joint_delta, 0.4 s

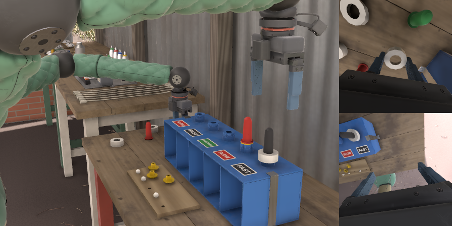R joints -23 132 32 96 128 -88 26, 721 -438 400, 0 0 -100, 0 -100 0, 110. L joints 100 51 -103 90 96 -84 47, 857 368 63, 0 0 -100, 16 -99 0, 52. Torso joints 479. Base. Camera 237 -1101 611, 35 89 -29, 93 -37 -2

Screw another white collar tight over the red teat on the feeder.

R500500500499500500500500 L557472515500540444654490 B500500500
